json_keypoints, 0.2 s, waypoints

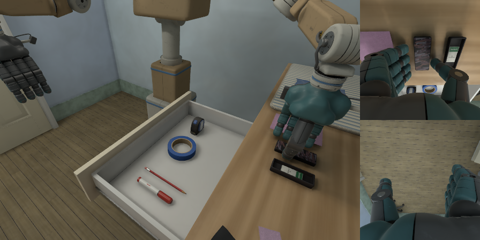R 662 -242 207, 0 0 -100, 0 100 0, 156, tips 0 -96 181, 43 93 184, 14 93 184, -14 93 184, -43 93 184. L 380 684 170, 0 -1 -100, 100 -3 0, 56, tips 0 43 180, 43 -39 184, 14 -39 184, -14 -39 184, -43 -39 184. Camera 866 607 522, -68 -42 -60, -54 84 2
{"right": {"points": [662.7, -241.3, 326.9, 662.4, -329.9, 207.2, 662.3, -153.5, 206.7], "thumb": [0.0, -95.8, 180.6], "index": [42.7, 92.8, 183.7], "middle": [14.2, 92.8, 183.7], "ring": [-14.2, 92.8, 183.7], "little": [-42.7, 92.8, 183.7]}, "left": {"points": [379.5, 684.8, 290.4, 418.2, 682.4, 170.6, 341.8, 684.9, 170.2], "thumb": [0.0, 43.0, 180.4], "index": [42.7, -39.2, 183.6], "middle": [14.2, -39.2, 183.6], "ring": [-14.2, -39.2, 183.6], "little": [-42.7, -39.2, 183.6]}}

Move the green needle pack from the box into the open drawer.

{"right": {"points": [662.7, -241.0, 326.8, 662.6, -329.4, 207.0, 662.5, -153.0, 206.7]}, "left": {"points": [388.7, 685.7, 320.4, 429.2, 686.6, 201.2, 353.0, 683.1, 199.7], "thumb": [0.0, 42.2, 180.3], "index": [42.7, -39.3, 183.5], "middle": [14.2, -39.3, 183.5], "ring": [-14.2, -39.3, 183.5], "little": [-42.7, -39.3, 183.5]}}
